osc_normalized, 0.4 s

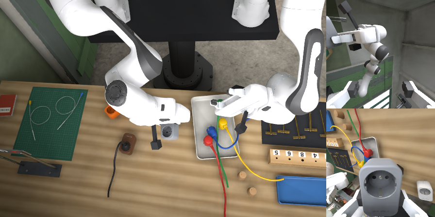R 743 -20 205, -5 43 -90, -7 -90 -42, 50. L 683 156 274, 0 -87 50, 0 50 87, 76. Camera 1069 50 1083, -39 -10 -92, -4 100 -9

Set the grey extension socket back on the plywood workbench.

[0.156, -0.153, -0.360, -0.395, -0.125, -0.171, 0.01, 0.000, 0.000, 0.000, 0.000, 0.000, 0.000, -0.90]
